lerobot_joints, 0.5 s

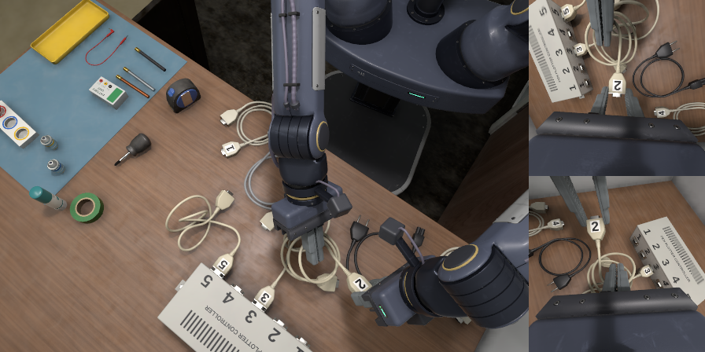R joints -13 45 0 86 8 15 -62, 642 -19 120, 53 43 -73, 80 -54 25, 2. L joints 3 59 33 49 -35 73 -102, 663 81 139, 12 -28 -95, -81 53 -26, 30. Torso joints 448. Camera 762 -58 771, -31 -15 -94, -43 90 0
{"right_j1.pos": -12.6, "right_j2.pos": 45.0, "right_j3.pos": 0.0, "right_j4.pos": 86.4, "right_j5.pos": 8.4, "right_j6.pos": 15.5, "right_j7.pos": -62.2, "right_grip.pos": 2, "left_j1.pos": 2.7, "left_j2.pos": 59.3, "left_j3.pos": 32.7, "left_j4.pos": 49.2, "left_j5.pos": -34.9, "left_j6.pos": 72.5, "left_j7.pos": -102.1, "left_grip.pos": 27, "t1.pos": 447.8}

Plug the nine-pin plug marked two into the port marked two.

{"right_j1.pos": -24.3, "right_j2.pos": 42.8, "right_j3.pos": -6.9, "right_j4.pos": 85.9, "right_j5.pos": 7.7, "right_j6.pos": 18.4, "right_j7.pos": -53.4, "right_grip.pos": 39, "left_j1.pos": 2.7, "left_j2.pos": 59.3, "left_j3.pos": 32.7, "left_j4.pos": 49.1, "left_j5.pos": -34.8, "left_j6.pos": 72.5, "left_j7.pos": -102.1, "left_grip.pos": 19, "t1.pos": 447.8}
